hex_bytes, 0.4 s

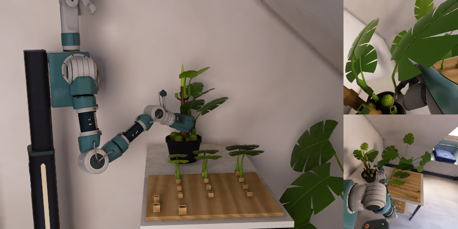R 71 408 1878, 24 52 82, 96 -2 -27, 0, tips 16 36 124, 16 56 126, 6 45 63, -10 43 56, -22 42 51. Base. Camera 594, 0 19 98, 100 2 0

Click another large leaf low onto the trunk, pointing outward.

88871399F8247E97D8FFF800800800800800800800800800800800800800800800800800800
